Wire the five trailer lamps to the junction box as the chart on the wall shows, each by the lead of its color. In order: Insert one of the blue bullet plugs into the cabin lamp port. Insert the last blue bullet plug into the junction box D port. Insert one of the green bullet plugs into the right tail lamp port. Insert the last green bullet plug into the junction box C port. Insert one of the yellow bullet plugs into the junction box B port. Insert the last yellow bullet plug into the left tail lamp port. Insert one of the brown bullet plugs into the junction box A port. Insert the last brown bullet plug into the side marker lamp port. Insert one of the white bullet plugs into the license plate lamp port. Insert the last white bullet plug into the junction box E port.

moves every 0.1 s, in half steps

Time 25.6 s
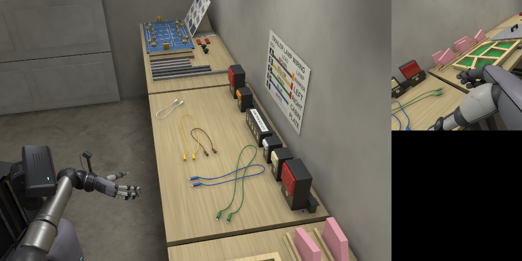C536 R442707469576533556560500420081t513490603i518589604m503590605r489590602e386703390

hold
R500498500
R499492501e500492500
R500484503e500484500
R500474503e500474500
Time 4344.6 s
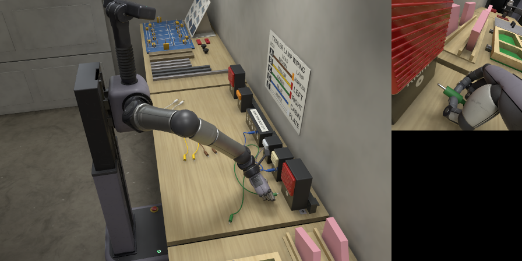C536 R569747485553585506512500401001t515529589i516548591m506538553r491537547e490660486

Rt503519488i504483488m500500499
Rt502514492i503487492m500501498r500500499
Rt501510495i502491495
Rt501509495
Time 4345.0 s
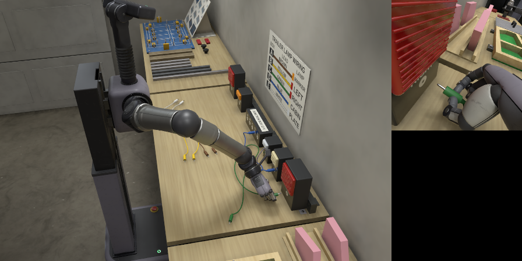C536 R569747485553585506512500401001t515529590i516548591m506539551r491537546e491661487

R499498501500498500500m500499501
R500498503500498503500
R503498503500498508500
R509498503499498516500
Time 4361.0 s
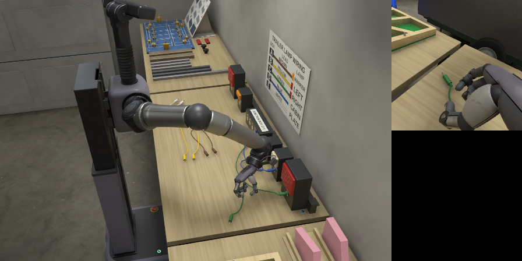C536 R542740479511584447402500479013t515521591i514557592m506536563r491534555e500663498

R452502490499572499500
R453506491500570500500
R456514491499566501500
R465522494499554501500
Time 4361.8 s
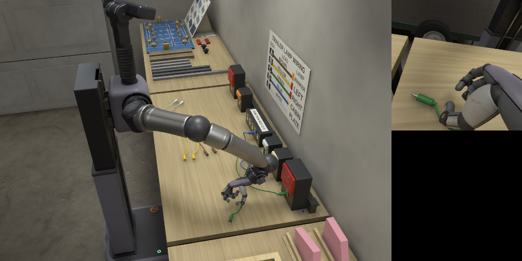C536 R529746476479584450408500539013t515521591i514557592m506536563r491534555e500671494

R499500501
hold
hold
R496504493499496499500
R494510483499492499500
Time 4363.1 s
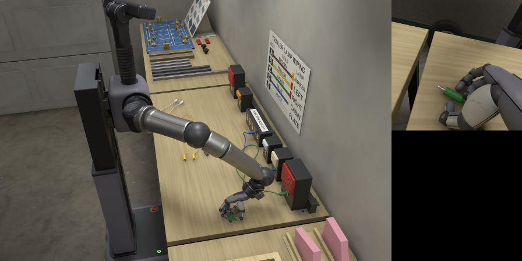C536 R527755466484584448404500528013t515521591i514557592m506536562r491534555e499676492

hold
hold
Rm499500501
R499500501
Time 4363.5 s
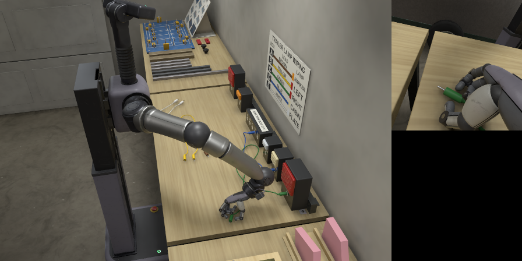C536 R527755466485584448404500528013t515521591i514557592m505536562r491534555e499676492

hold
Rm500501501
hold
hold
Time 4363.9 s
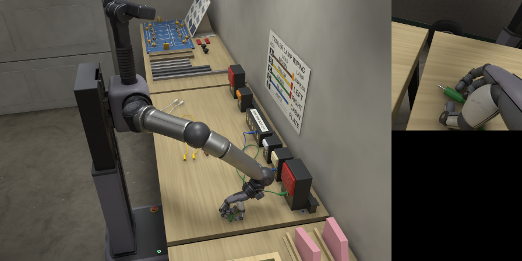C536 R527755466485584448404500528013t515521591i514557592m505537562r491534555e499676492

hold
Rm500500501
hold
Rt500505500i501495500
hold
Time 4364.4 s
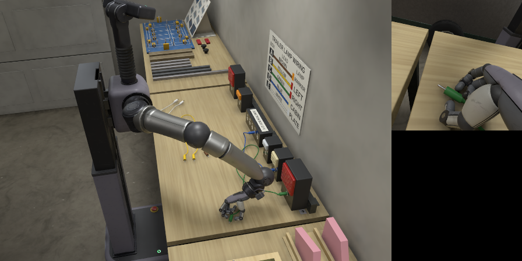C536 R527755466485584448404500528010t515524591i515555592m505537562r491534555e499676492

R500502500i500495500
Ri500495500
R500500500i500495500
R497494500t500502500i501494500
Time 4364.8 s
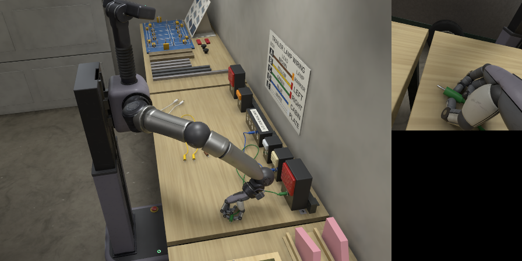C536 R528755466485584448404500528004t515526591i515550592m505537562r491534555e499677492

R497484500t500503499i500500499
R497464500t500500498i501498498
R499448513499496499500t501510494i502488493m500500498r500500499
R502440541499482499500t502519488i504480486m500500497r500500498
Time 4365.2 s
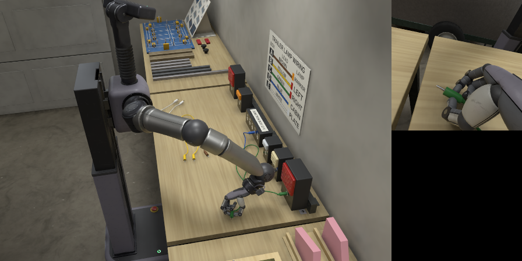C536 R528749467486584447404500526002t515528590i517547591m505537562r491534555e498673491

R504446573500468500500t503523485i504479483
R506462603500454500500i503480484m500500497r500500498
R509476620500446500500t504523485i504479484r500500498
R509486629500442500500m500500497r500500498
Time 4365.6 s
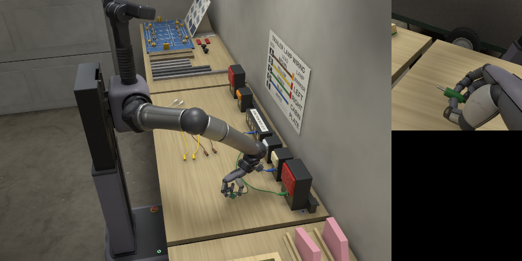C536 R529743482499584445400501503000t514529589i516546591m505537558r491534552e497663494

R510490631500442500500t505523485r500500498
R508492630501442501500
R510492631501442501500m500500498r500500498
R511494630501442501500
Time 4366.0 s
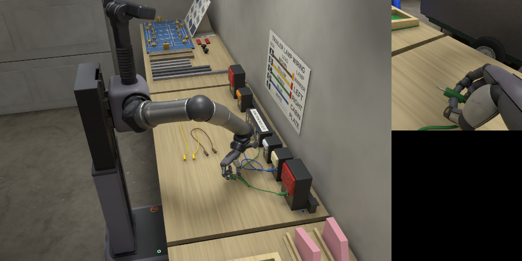C536 R532742508520584449407500463000t514529590i516547591m505537556r491534550e502658505

R511494630500442500500
R509496629500442500500m500500498r500501498
R509496629501440501500
R509496629501440501500
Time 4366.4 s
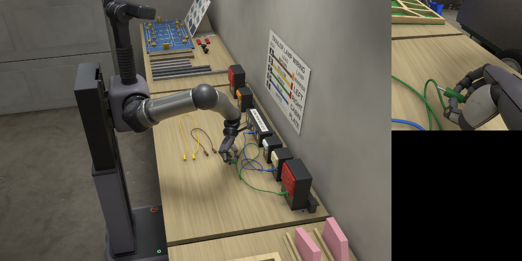C536 R535741530536584460426500432000t514529590i516547591m505537554r491535548e506656520

R511496630501440501500
R510498631500442500500m500501499r500501499
R511498630500442500500
R511498630500440500500
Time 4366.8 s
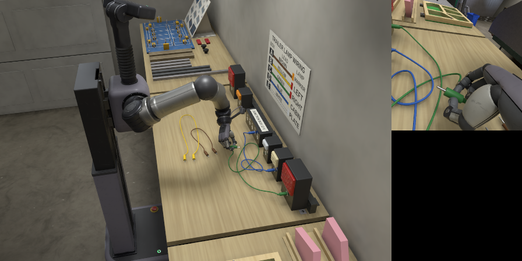C536 R537741554548584475455499411001t514529590i516547591m505538553r491536547e507655535

R512498628501440501500
R512500628501440501500
R514502627501442501500
R519504624501444499500
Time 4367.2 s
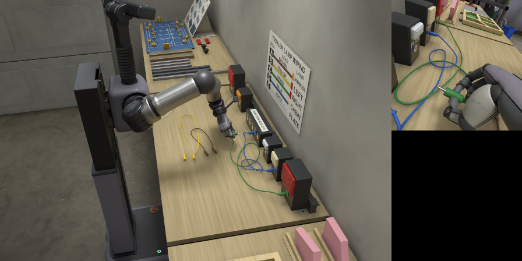C536 R540741577553585494490499401001t514529590i516547591m505538553r491536547e506657549

R529512611501450499500
R545522588500462500500
R555530561500474500500
R552530533
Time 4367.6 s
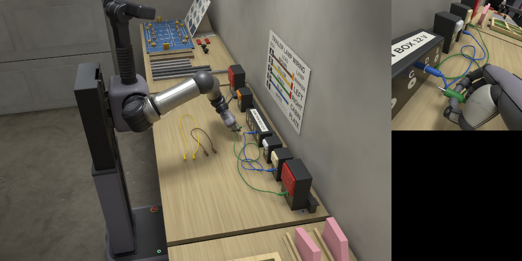C536 R547745592553585505511499401001t514529590i516547591m505538553r491536547e505662558

R538522515
hold
R507502501
Rt504524484i505477482
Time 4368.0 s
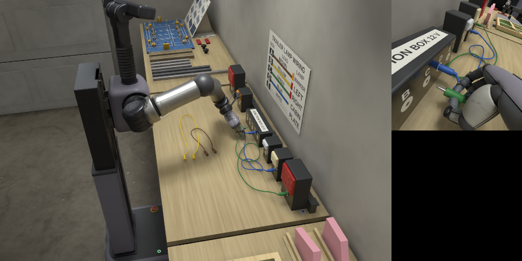C536 R552748594553585506513499401001t514529590i516547591m505538553r491536547e505666560

hold
hold
hold
hold
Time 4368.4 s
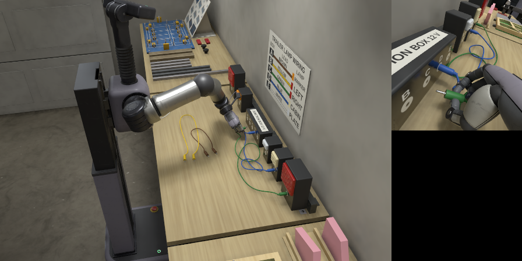C536 R552748594553585506513499401000t510529590i516546591m505538553r491536547e505666560

R499500499
hold
hold
R499498499
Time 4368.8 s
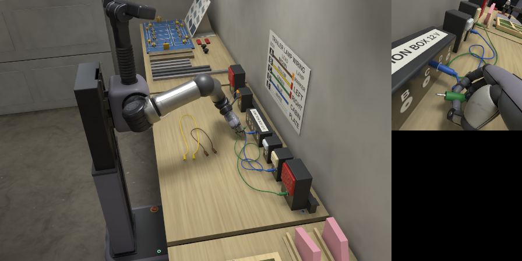C536 R552748594553585506513499401000t509530589i516546591m505538553r491536547e505666560

hold
hold
R490498499500500503500i505477481
R479496496500500508500
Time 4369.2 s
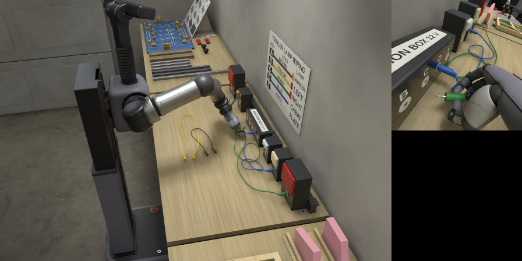C536 R551748593552585506513500401000t508530589i516545591m505538553r491536547e505666560

R457492492497500517500
R439488488496500524500
R423488487496500530500
R418488487498500531500
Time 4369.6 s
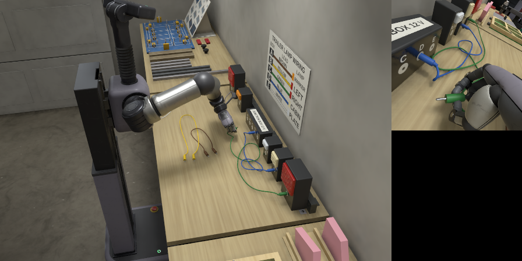C536 R540746591539592505513500401000t506530589i516544591m505538553r491536547e506663557

R418490487498500531500
R421494487496500530500
R432506487496500524500
R446520490497500517500
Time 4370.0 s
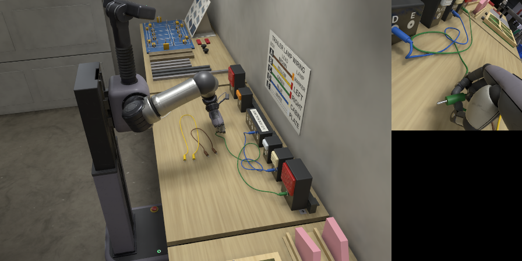C536 R527746589524597503513500401000t505531589i516543591m505538553r491536547e506660553

R462526494499500510500
R477526498
R489518500500500503500
R494508500t516525484i505481482
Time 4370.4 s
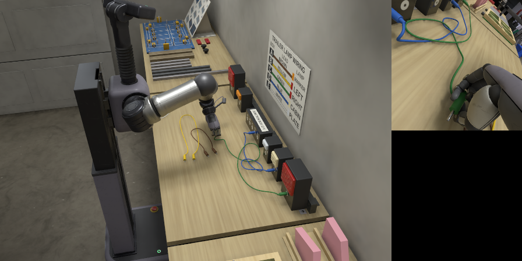C536 R523750588521598503513500401000t502533587i518534585m505538553r491536547e507662553

Rt515515494i501496499
Rt514521486i501492497
Ri502491494
Rt513520484i502491491
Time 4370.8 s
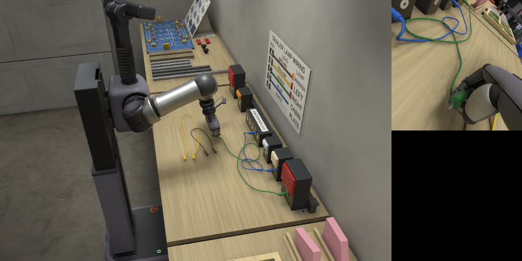C536 R522751588520598503513500401000t511546584i519526582m505539551r491536547e507662553

Rt507509494i501498497
Rt505507495i500501501
Rt504502502i498506510m500496505r500499501
Rt500485516i495525523m499500527r500494512
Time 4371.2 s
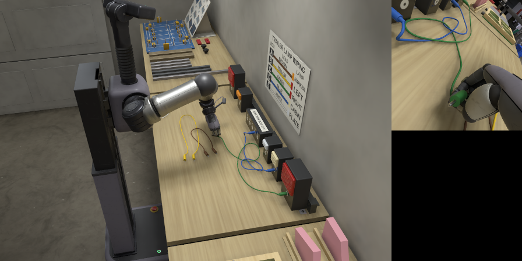C536 R522751588520598503513500401000t511547585i519526583m505538552r491536547e507662553

Rt502460521i496546525m499519547r499505541
Rt503453516i497553516m499551548r498536554
Rt503457505i502540501m499554531r498555541
Rt501475498i501516497m499543510
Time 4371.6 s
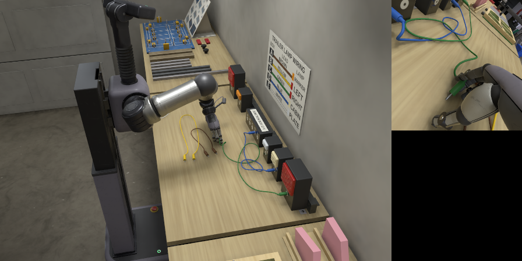C536 R522751588520598503513500401061t513504606i517584606m503570606r490562603e507662553

Rt500486498i501507498m501524499
Rt500493498m501513497r500512498
Ri500502499m501508498
hold
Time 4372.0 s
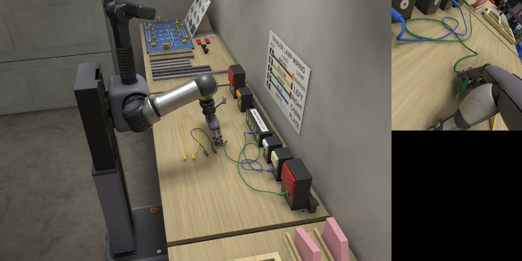C536 R522751588520598503513500401081t512490603i518590604m503596604r490589603e507662553

R499496504m500496501
R499488510499500499500m500493501
R493474516500500494500m500494501
R483462514501500487500
